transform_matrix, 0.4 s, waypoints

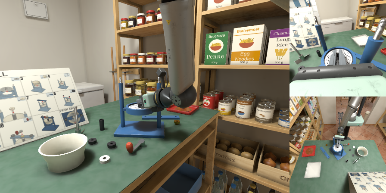R 588 -239 130, 94 -19 -28, -19 -98 0, 7. Base. Camera 166 212 292, 65 -73 -22, -75 -66 -2
matrix: 0.272 -0.192 0.943 0.588 -0.049 -0.981 -0.186 -0.239 0.961 0.005 -0.277 0.130; gripper: 0.007
base: 0.000 0.000 0.000

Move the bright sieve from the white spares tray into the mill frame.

matrix: 0.272 -0.189 0.943 0.588 -0.048 -0.982 -0.183 -0.239 0.961 0.005 -0.277 0.130; gripper: 0.000
base: -0.001 0.000 0.000
